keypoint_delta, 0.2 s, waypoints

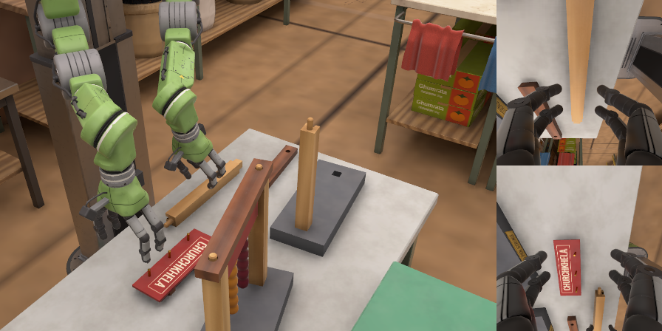R -233 735 775, 1 100 0, -83 0 56, 96, tips 18 -56 146, 18 56 147, -18 56 147, -18 -56 147. L -117 804 1078, 17 95 26, -83 -1 56, 52, tips 19 34 146, 18 -34 147, -18 -34 147, -18 34 146. Base. Camera 873, 0 59 81, 100 1 0

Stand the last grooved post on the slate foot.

R500501499504499498496499503t500500500i500500500m500500500r500500500 L501524500508500493493500504t500495500i500505500m500505500r500495500
